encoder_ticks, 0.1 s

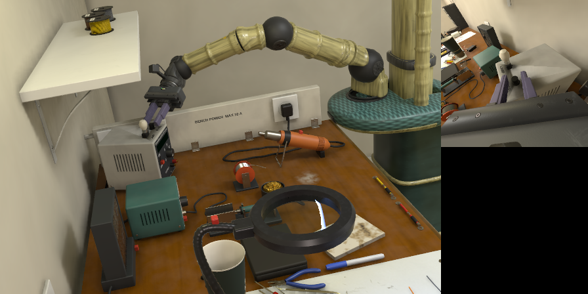R joints -23 57 -43 65 -72 -68 -101, 794 207 176, 52 75 -41, 82 -57 -1, 27. Torso joints 489. Camera 727 1615 726, -8 -90 -43, -98 15 -14
1782,2692,1556,2792,1230,1278,900,27,489

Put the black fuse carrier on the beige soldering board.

1750,2672,1548,2845,1257,1334,889,27,489
